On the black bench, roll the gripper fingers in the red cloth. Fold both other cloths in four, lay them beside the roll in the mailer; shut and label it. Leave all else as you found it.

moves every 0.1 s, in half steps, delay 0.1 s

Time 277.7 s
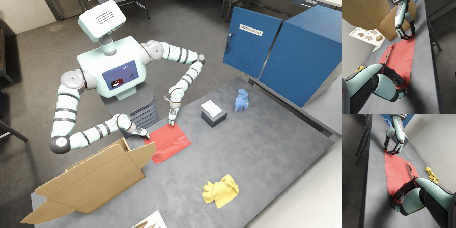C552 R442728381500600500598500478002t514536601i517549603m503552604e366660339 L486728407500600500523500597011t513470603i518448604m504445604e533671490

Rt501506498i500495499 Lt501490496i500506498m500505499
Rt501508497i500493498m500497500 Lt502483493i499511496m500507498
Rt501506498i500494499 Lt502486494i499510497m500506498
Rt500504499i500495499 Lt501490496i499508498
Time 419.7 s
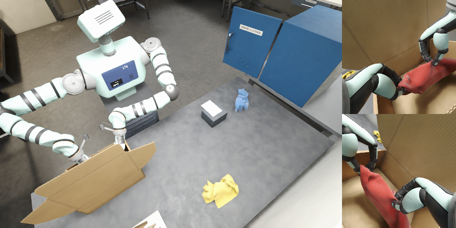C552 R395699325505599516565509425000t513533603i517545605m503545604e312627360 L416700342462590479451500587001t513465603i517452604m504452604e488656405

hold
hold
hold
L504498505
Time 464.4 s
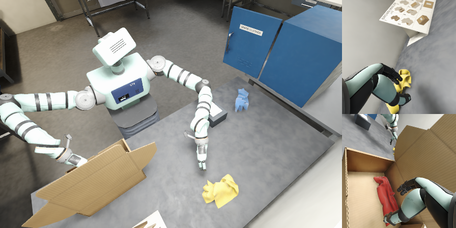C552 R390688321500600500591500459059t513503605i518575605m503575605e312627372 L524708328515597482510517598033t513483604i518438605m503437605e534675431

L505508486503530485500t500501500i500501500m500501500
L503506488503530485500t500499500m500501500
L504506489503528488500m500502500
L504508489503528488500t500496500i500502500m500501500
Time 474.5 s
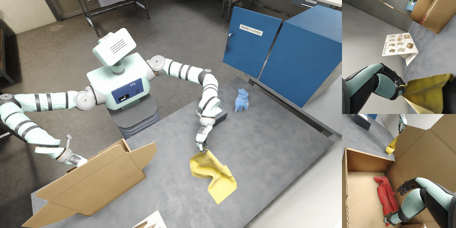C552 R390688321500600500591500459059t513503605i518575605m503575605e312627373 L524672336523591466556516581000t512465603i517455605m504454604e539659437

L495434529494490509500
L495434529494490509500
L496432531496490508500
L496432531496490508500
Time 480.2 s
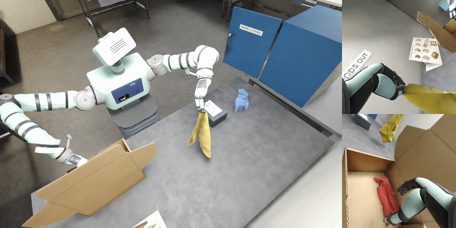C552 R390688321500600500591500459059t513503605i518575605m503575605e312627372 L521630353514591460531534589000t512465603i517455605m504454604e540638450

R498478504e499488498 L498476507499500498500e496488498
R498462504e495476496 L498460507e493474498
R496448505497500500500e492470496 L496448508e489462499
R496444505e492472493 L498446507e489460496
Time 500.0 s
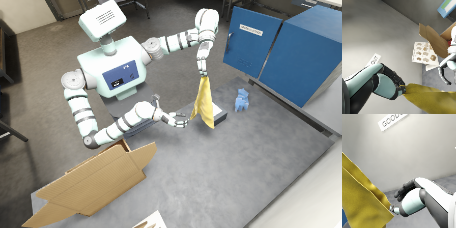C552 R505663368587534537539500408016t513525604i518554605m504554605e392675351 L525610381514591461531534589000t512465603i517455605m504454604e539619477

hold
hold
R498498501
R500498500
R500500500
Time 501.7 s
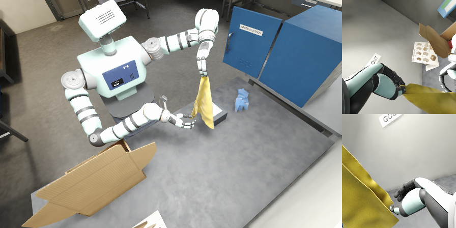C552 R514667368586534537539500408016t513525604i518554605m504554605e399674354 L525610381514591461531534589000t512465603i517455605m504454604e539619477

R509500506
R508500507
R505500506
R501498502
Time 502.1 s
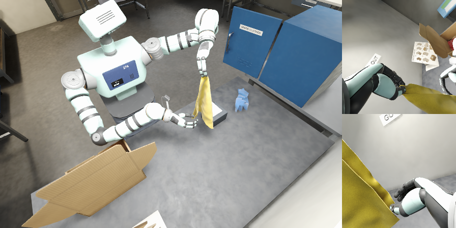C552 R516668370586534537539500408016t513525604i518554605m504554605e401675355 L525610381514591461531534589000t512465603i517455605m504454604e539619477

hold
hold
R498498501
hold
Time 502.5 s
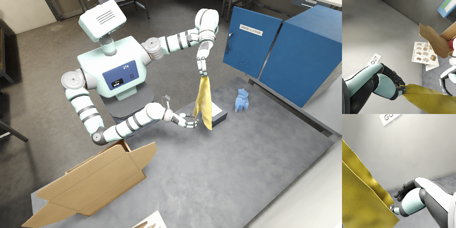C552 R517668369587534537539500408016t513525604i518554605m504554605e401675356 L525610381514591461531534589000t512465603i517455605m504454604e539619477

hold
R496496501
hold
hold
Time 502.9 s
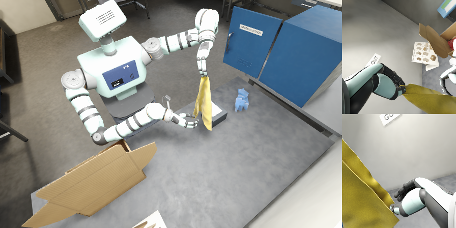C552 R517668370587534537539500408016t513525604i518554605m504554605e401675356 L525610381513591461531534589000t512465603i517455605m504454604e539619477

hold
hold
hold
hold
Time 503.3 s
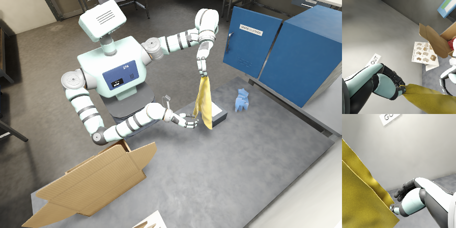C552 R517668369587534537539500408016t513525604i518554605m504554605e401675356 L525610381513591461531534589000t512465603i517455605m504454604e539619477

hold
hold
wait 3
R499496498
R499496496
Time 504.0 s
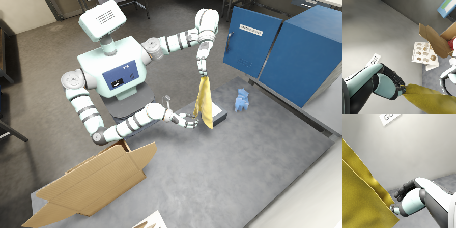C552 R517668369587534537539500408016t513525604i518554605m504554605e401675356 L525610381513591461531534589000t512465603i517455605m504454604e539619477

R499496496
R499498496
R499498498
hold
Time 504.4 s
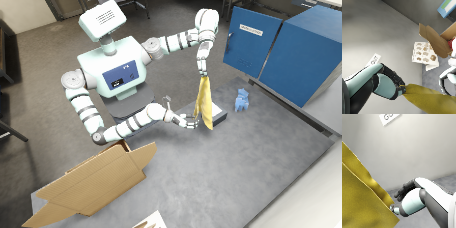C552 R517668368587534537539500408016t513525604i518554605m504554605e402674355 L525610381513591461531534589000t512465603i517455605m504454604e539619477

hold
hold
hold
R497496500
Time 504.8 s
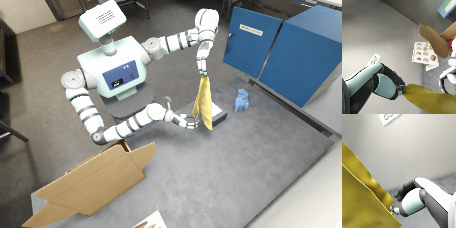C552 R517668368587534537539500408016t513525604i518554605m504554605e402674355 L525610381513591461531534589000t512465603i517455605m504454604e539619477

hold
hold
hold
hold
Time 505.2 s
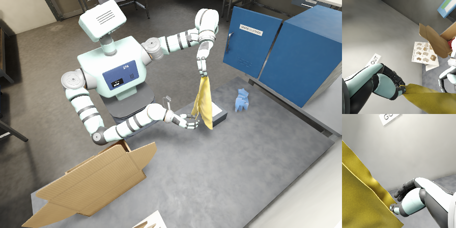C552 R518668368587534537539500408016t513525604i518554605m504554605e402674355 L525610381513591461531534589000t512465603i517455605m504454604e539619477

hold
hold
hold
hold
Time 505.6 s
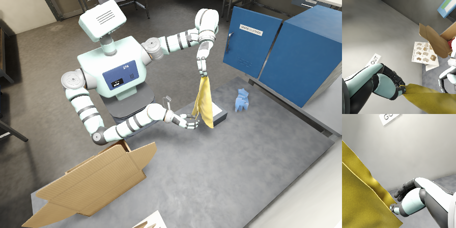C552 R518668368587534537539500408016t513525604i518554605m504554605e402674355 L525610381513591461531534589000t512465603i517455605m504454604e539619477

hold
hold
R498498504
R500498507
R502498506
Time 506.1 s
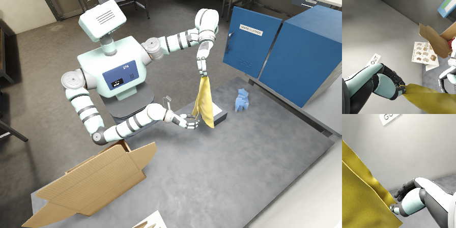C552 R518668368587534537539500408016t513525604i518554605m504554605e402674356 L525610381514591461531534589000t512465603i517455605m504454604e539619477

R502498506t500501500i500499500m500499500
R500500507t500504499
R499498506t500502500m500498500
Rm500499500
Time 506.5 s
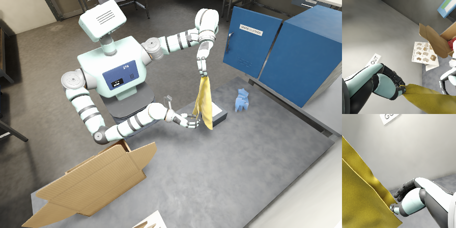C552 R519669370586534537539500408014t513527604i518553605m504553605e403675357 L525610381513591461531534589000t512465603i517455605m504454604e539619477

R497496502t500504499i500498499m500498499
Rt500503500i500496500m500495500
Rt500503500
R495496504
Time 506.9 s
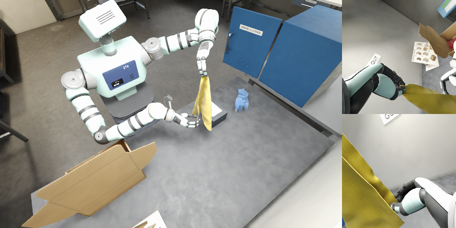C552 R519669370587534537539500408008t513530604i518551605m504550605e403675357 L525610381513591461531534589000t512465603i517455605m504454604e539619477

Ri500501500m500499500
Rt500505499i500498499m500498499
R497498500t501509497i500495498m500497498
hold
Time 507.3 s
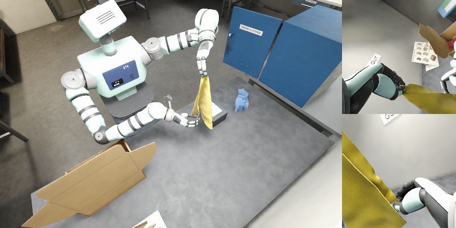C552 R519668371587534537539500408003t513532604i518549604m504547605e403675357 L525610381513591461531534589000t512465603i517455605m504454604e539619477

hold
Rm500499500
hold
hold
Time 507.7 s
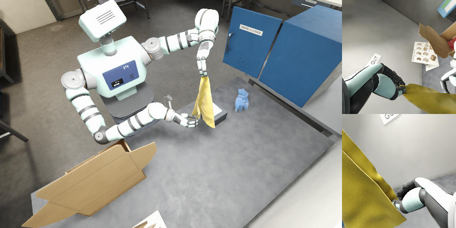C552 R519669370587534537539500408000t513536603i518547604m504545604e403675357 L525610381513591461531534589000t512465603i517455605m504454604e539619477

hold
hold
hold
hold
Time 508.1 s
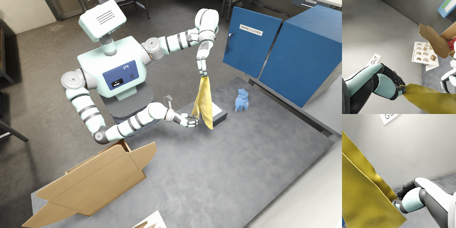C552 R519669370587534537539500408000t513536603i518547604m504545604e403675357 L525610381513591461531534589000t512465603i517455605m504454604e539619477

hold
hold
hold
hold
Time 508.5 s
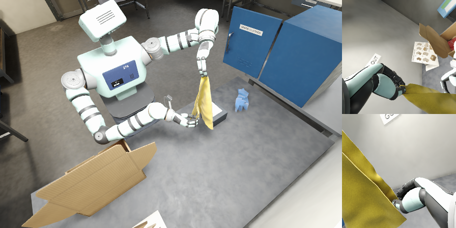C552 R519669370587534537539500408000t513536603i518547604m504545604e403675357 L525610381513591461531534589000t512465603i517455605m504454604e539619477

hold
hold
hold
R493496500497500502500e500488493 L497500502
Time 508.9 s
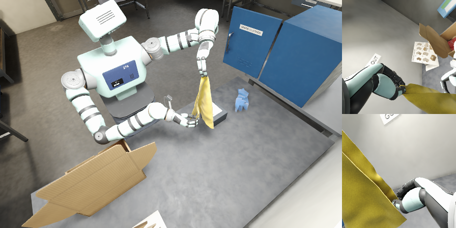C552 R519669370587534537539500408000t513536603i518547604m504545604e403675357 L525610381513591461531534589000t512465603i517455605m504454604e539619477

R489494499496500505500 L498502504498498501500
R485494497496500505500 L500502507500498503500
R480494497493498508500 L502504509501498504500
R478490497492498509500 L503506510502496506500
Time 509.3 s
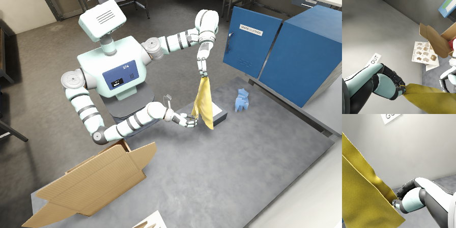C552 R517668370585538536540499408000t513536603i518547604m504545604e402672354 L525611382512591461529535589000t512465603i517455605m504454604e539619479

R476490495491500512500 L503510510504496505500
R474490495490500513500 L503512510504496505500
R472490496490498513500 L504512512502494506500
R475488497490498513500 L501512512502496506500
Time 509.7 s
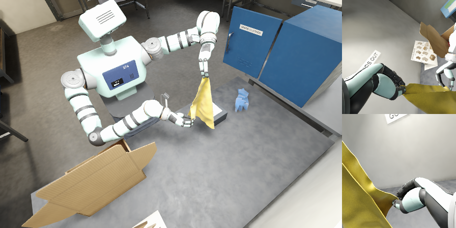C552 R512667369582547534540496408000t513536603i518547604m504545604e400670352 L527614384510592463526534590000t512465603i517455605m504454604e539620481

R475486497490498513500 L501512512502496506500
R475488497491498512500 L503514510502496506500
R476488498491498512500e492472483 L502514509502496506500
R478488497490498513500 L503512510502496506500
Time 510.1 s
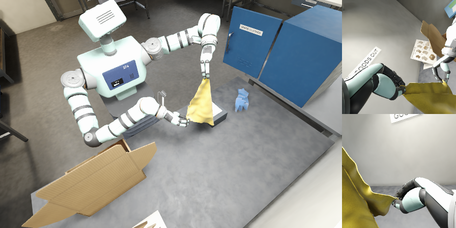C552 R507666368576557531542493409000t513536603i518547604m504545604e398665348 L528617386507593464521534592000t512465603i517455605m504454604e539620485

R476488495490498513500 L501512512502496506500
R476488498490500513500 L500514510502496506500
R476486498489500511500 L500514510502496506500
R478486497490498510500 L500514510502496506500
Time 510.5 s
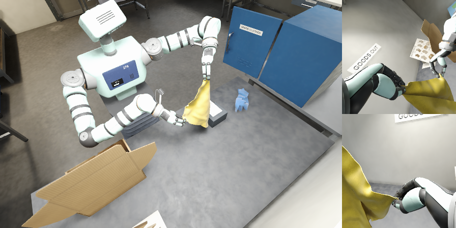C552 R502664367570566527543490410000t513536603i518547604m504545604e396659345 L529621388503594465516534593000t512465603i517455604m504454604e538621489

R478488497491498512500 L500514510502496506500
R479486499490498513500 L500514510502496506500
R477486500490498513500 L499514508503496508500
R477486500490500513500 L499514508502496506500
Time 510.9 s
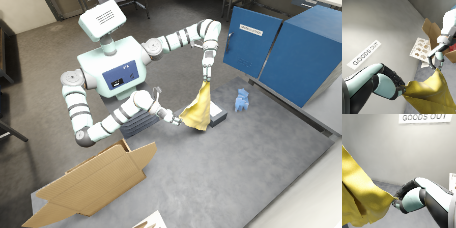C552 R497662366563575522546487412000t513536603i518547604m504545604e395653343 L529625391499594467511533594000t512465603i517455604m504454604e538621494

R480486500490500513500 L499516508502494506500
R480486500491498512500 L499516508502494506500
R480486500491498512500 L499518508504496505500
R480484500490498513500 L498516507502496506500
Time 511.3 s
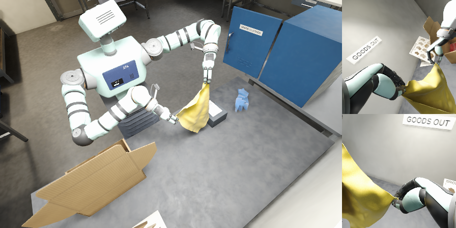C552 R493660365555582516548485414000t513536603i518547604m504545604e395648342 L530630392496595468506532595000t512465603i517455604m504454604e537621497

R480484500490498513500 L498518507502496506500
R480484500490500513500 L498518507502496506500
R481484502490500513500 L498518507502496506500
R481484502490498513500 L498518507502496506500
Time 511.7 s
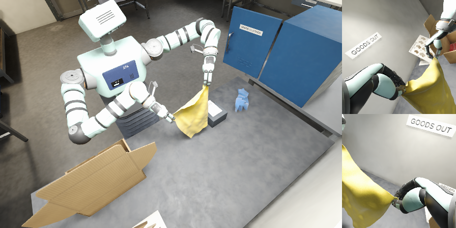C552 R489657365547588510550482415000t513536603i518547604m504545604e396642341 L530635394492595470501531595000t512465603i517455604m504454604e536621499

R481484502490498513500 L496518508502496506500
R481484502491500512500 L495518506502496506500
R484482502491500512500 L495518506502496506500
R484482502490498513500 L495520506502496506500
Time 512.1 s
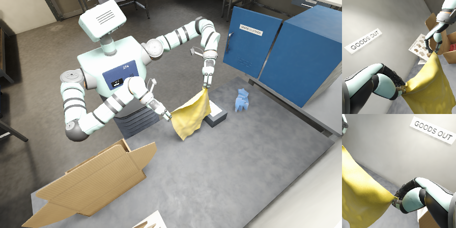C552 R485655365539592504552481417000t513536603i518547604m504545604e396637341 L530639395489595471497529596000t512465603i517455604m504454604e535620501

R484482502490498513500 L494520505502496506500
R484484502490500513500 L494520505502496506500
R484484502490500510500 L494520505502496506500
R485484504492498509500 L494516502502496506500
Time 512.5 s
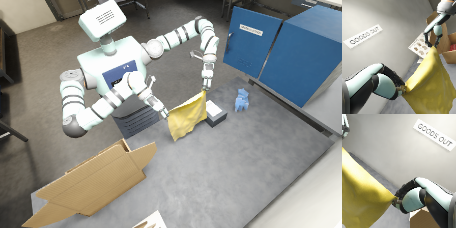C552 R482651365529596496555480419000t513536603i518547604m504545604e397629342 L529645396485595472493527596000t512465603i517455604m504454604e534620503

R488486504493498510500 L494514502
R492488503496500508500 L494510502501498502500
R494490502496500505500 L494506502501498502500
hold
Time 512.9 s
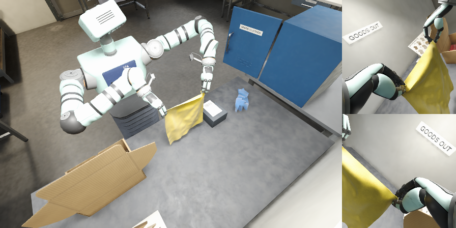C552 R480649365523597492557480421000t513536603i518547604m504545604e398624343 L528648396482595472490526596000t512465603i517455604m504454604e534620504

hold
hold
hold
hold
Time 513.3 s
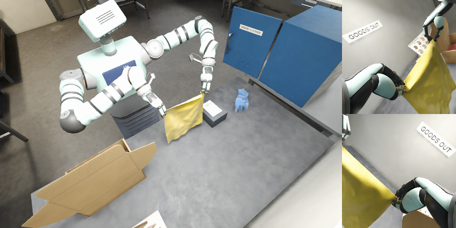C552 R480649365523597491557480421000t513536603i518547604m504545604e398624343 L528649396482595473490526596000t512465603i517455604m504454604e534620504

hold
hold
hold
hold
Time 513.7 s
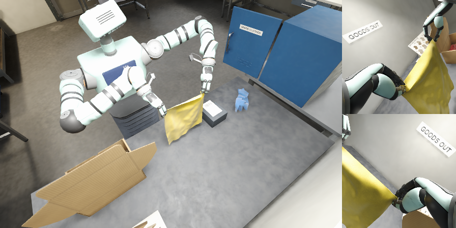C552 R480649365523597491557480421000t513536603i518547604m504545604e398624343 L528648396482595473490526596000t512465603i517455604m504454604e534620504

hold
hold
hold
hold
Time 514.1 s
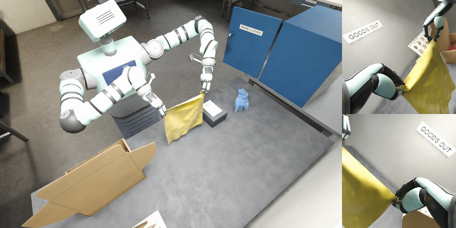C552 R480649365523597491557480421000t513536603i518547604m504545604e398624343 L528648396482595473490526596000t512465603i517455604m504454604e534620504

hold
hold
hold
hold
